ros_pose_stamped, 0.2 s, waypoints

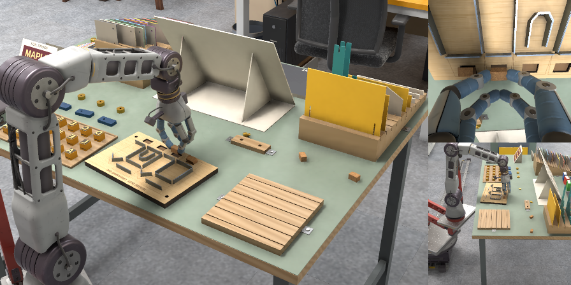R 727 143 885, 15 3 -99, -33 94 -2, 21, tips 18 -19 146, 18 18 146, -18 6 145, -18 -6 145. Base. Camera 124 -1143 1758, 41 75 -53, 87 -50 -3
pose: {position: {x: 0.7273, y: 0.1434, z: 0.8850}, orientation: {x: -0.166, y: 0.983, z: 0.003, w: 0.076}}
gripper: {position: 0.0211}
thumb: {thumb_x: 0.0184, thumb_y: -0.0194, thumb_z: 0.1463}
index: {index_x: 0.0184, index_y: 0.0176, index_z: 0.1461}
middle: {middle_x: -0.0184, middle_y: 0.0057, middle_z: 0.1454}
ring: {ring_x: -0.0184, ring_y: -0.0057, ring_z: 0.1454}
base: {forward: 0.0000, left: 0.0000, turn_left: 0.000}

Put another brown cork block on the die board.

pose: {position: {x: 0.7273, y: 0.1434, z: 0.8745}, orientation: {x: -0.167, y: 0.983, z: 0.000, w: 0.071}}
gripper: {position: 0.0066}
thumb: {thumb_x: 0.0184, thumb_y: -0.0102, thumb_z: 0.1433}
index: {index_x: 0.0184, index_y: 0.0035, index_z: 0.1409}
middle: {middle_x: -0.0184, middle_y: -0.0059, middle_z: 0.1401}
ring: {ring_x: -0.0184, ring_y: 0.0055, ring_z: 0.1402}
base: {forward: -0.0001, left: 0.0001, turn_left: 0.000}
